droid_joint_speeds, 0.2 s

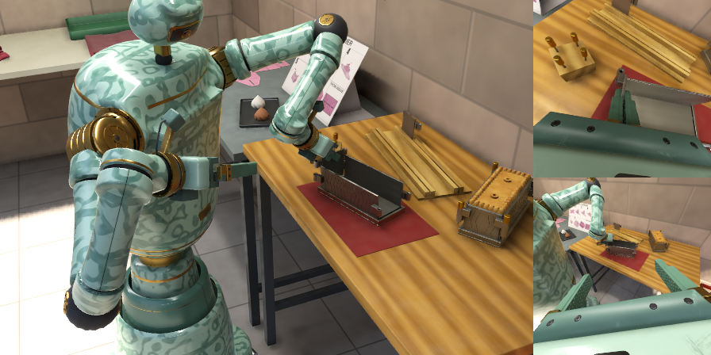R joints 41 46 26 121 -101 122 -73, 375 -279 333, 23 91 -35, 96 -16 22, 110. L joints 121 26 -127 133 -154 130 118, 411 254 95, 35 65 -67, 88 -48 -1, 2. Torso joints 276. Base. Camera 797 -1020 799, -36 79 -50, 92 40 -4

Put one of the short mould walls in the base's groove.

[0.00, 0.00, 0.00, 0.00, 0.00, 0.00, 0.00, 0.00, -0.04, -0.05, -0.04, 0.00, -0.05, 0.03, 0.06, 1.00, 0.000, 0.000, 0.000, 0.00]
